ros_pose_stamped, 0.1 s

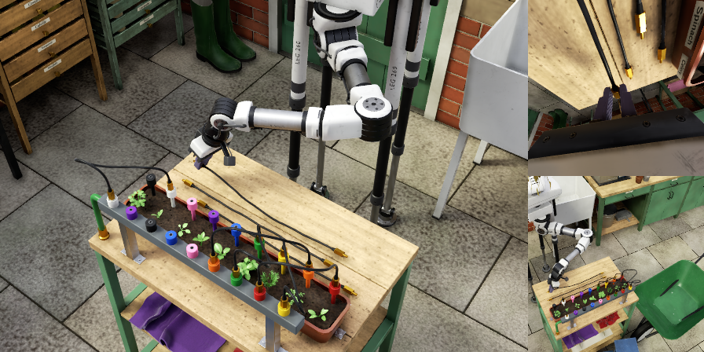R 648 -219 911, -1 -38 -93, 95 -30 11, 14. Base. Camera 1743 504 2199, -63 -30 -72, -43 90 -1
pose: {position: {x: 0.6481, y: -0.2191, z: 0.9111}, orientation: {x: 0.798, y: 0.570, z: -0.119, w: 0.153}}
gripper: {position: 0.0144}
base: {forward: 0.0000, left: 0.0000, turn_left: 0.000}

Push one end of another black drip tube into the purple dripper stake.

pose: {position: {x: 0.6637, y: -0.1832, z: 0.9376}, orientation: {x: 0.851, y: 0.510, z: -0.011, w: 0.125}}
gripper: {position: 0.0000}
